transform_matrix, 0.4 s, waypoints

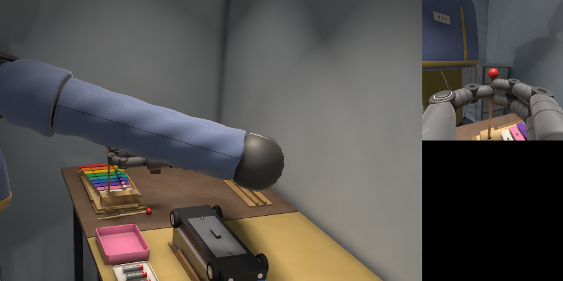R 527 -71 170, -68 74 0, 74 68 1, 0, tips 0 -11 158, 15 9 160, -15 9 159. Base. Camera -456 -1258 719, 74 60 -31, 65 -76 6
matrix: -0.003 0.737 -0.676 0.527 -0.006 0.676 0.737 -0.071 1.000 0.006 0.003 0.170; gripper: 0.000; thumb: 0.000 -0.011 0.158; index: 0.015 0.009 0.160; middle: -0.015 0.009 0.159
base: 0.000 0.000 0.000

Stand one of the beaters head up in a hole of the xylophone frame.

matrix: -0.001 0.742 -0.670 0.524 -0.007 0.670 0.742 -0.066 1.000 0.006 0.005 0.155; thumb: 0.000 -0.007 0.156; index: 0.015 0.005 0.158; middle: -0.015 0.005 0.157
